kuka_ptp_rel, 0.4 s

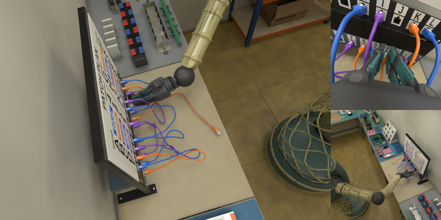R joints 109 55 45 94 8 39 111, 970 -482 950, 92 -18 -35, -19 -98 0, 12. Torso joints 631. Base. Camera 981 39 1757, -11 -46 -88, -89 43 -12

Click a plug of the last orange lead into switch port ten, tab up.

PTP_REL {A1 -0.47, A2 -0.79, A3 0.20, A4 -1.60, A5 0.25, A6 -0.87, A7 0.13}
GRIP(0.0)
